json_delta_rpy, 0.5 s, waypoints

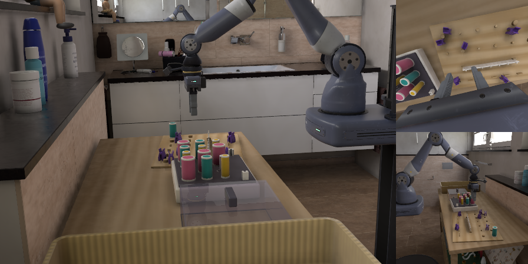R 562 -69 952, 0 0 -100, 0 -100 0, 46. Base. Camera 703 1532 1256, -9 -97 -23, -99 10 -3

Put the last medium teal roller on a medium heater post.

{"arm": {"position": {"x": 38.3, "y": -190.3, "z": -5.7}, "rotation": {"roll": -0.3, "pitch": -0.1, "yaw": 0.0}}, "base": {"forward": -0.1, "left": 0.1, "turn_left": 0.0}}
